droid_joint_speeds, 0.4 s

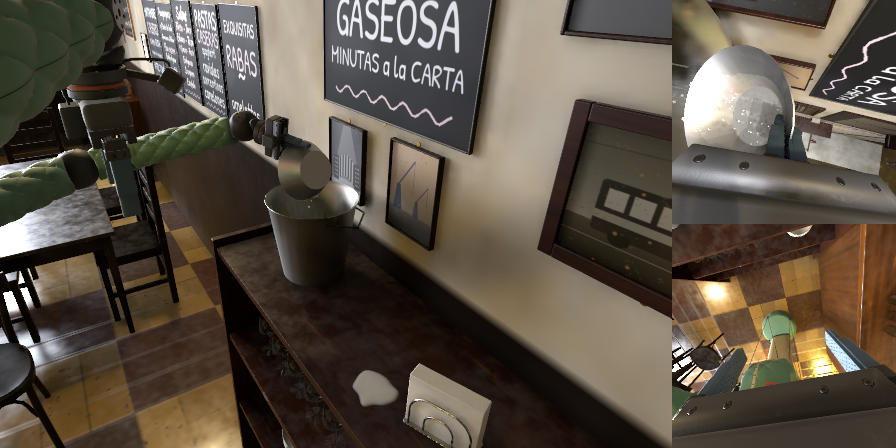R joints 151 49 -110 118 -43 98 -115, 508 -191 546, 0 0 -100, 0 -100 0, 110. L joints 86 49 -72 80 -42 37 -145, 1010 245 392, 51 -85 -16, 5 -15 99, 3. Torso joints 884. Camera 465 -789 780, 47 75 -47, 85 -53 0

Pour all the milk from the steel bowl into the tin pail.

[0.01, -0.01, 0.01, -0.03, 0.01, 0.02, -0.01, 0.00, -0.66, -0.03, 0.77, 0.10, 0.79, -0.31, -0.61, 1.00, -0.016]
